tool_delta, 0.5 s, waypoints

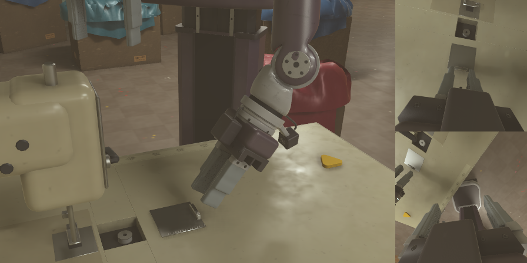R -150 160 711, 0 100 0, -92 0 40, 94. L 16 359 549, -55 81 -21, -36 0 93, 29. Camera 1158, 0 43 90, 100 0 0

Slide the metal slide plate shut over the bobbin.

R500500500 L497499523500500500471
